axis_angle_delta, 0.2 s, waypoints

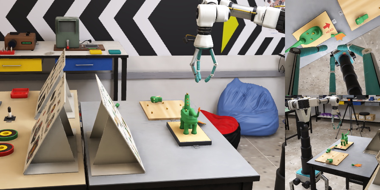R 483 -67 235, -1 0 -100, -87 -50 0, 32, tips 0 -23 200, 19 11 199, -19 11 199. Base. Camera 1063 1682 709, -17 -94 -29, -99 17 3

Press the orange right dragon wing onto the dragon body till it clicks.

position: -0.1 -0.5 -0.1; rotation: 1.00 -0.06 -0.07 0.1; gripper: 3.2; thumb: 0.0 0.1 -0.1; index: 0.0 0.0 0.0; middle: 0.0 0.0 0.0
base: -8.4 -4.6 0.1
